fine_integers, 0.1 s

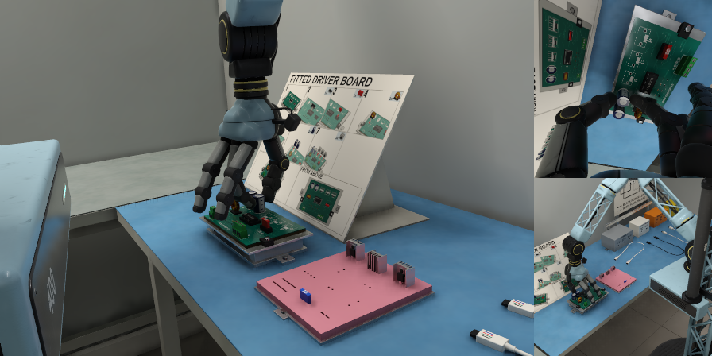R 473 446 849, 0 0 -100, -93 -38 0, 21, tips 0 -23 176, 30 110 167, 0 21 178, -30 110 167. Camera 210 -304 1098, 34 90 -27, 93 -37 -7
47261,44608,84942,26034,-17546,-57,2083,0,-2277,17596,3034,11025,16716,0,2136,17827,-3034,10995,16744

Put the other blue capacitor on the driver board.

47261,44615,84963,26034,-17544,-56,2447,0,-2477,17596,3034,11259,16576,0,2300,17829,-3034,11247,16592
